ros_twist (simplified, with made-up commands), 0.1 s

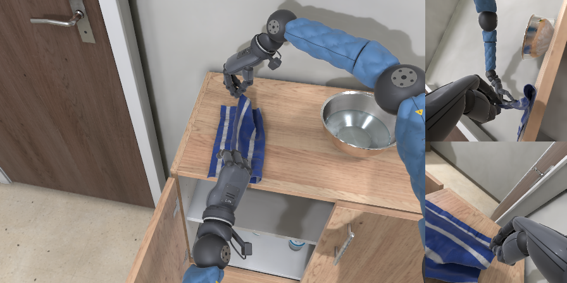R 673 -565 868, -8 -2 -100, 95 30 -8, 0, tips 16 49 119, 24 54 124, 6 54 124, -13 49 121. L 578 -347 864, 59 -72 -36, 23 58 -78, 0, tips 16 -46 121, 24 -56 124, 6 -51 123, -13 -49 121. Camera 339 95 1513, 36 -55 -75, -85 -52 -2

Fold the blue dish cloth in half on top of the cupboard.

right_twist: {linear: {x: 0.058, y: 0.026, z: -0.042}, angular: {x: 0.00, y: -0.05, z: 0.00}}
right_gripper: {position: 0.000}
right_thumb: {thumb_x: 0.000, thumb_y: 0.000, thumb_z: 0.000}
right_index: {index_x: 0.000, index_y: 0.000, index_z: 0.000}
right_middle: {middle_x: 0.000, middle_y: 0.000, middle_z: 0.000}
right_ring: {ring_x: 0.000, ring_y: 0.000, ring_z: 0.000}
left_twist: {linear: {x: 0.045, y: 0.026, z: -0.030}, angular: {x: -0.09, y: 0.34, z: 0.07}}
left_gripper: {position: 0.000}
left_thumb: {thumb_x: 0.000, thumb_y: 0.000, thumb_z: 0.000}
left_index: {index_x: 0.000, index_y: 0.000, index_z: 0.000}
left_middle: {middle_x: 0.000, middle_y: 0.000, middle_z: 0.000}
left_ring: {ring_x: 0.000, ring_y: 0.000, ring_z: 0.000}
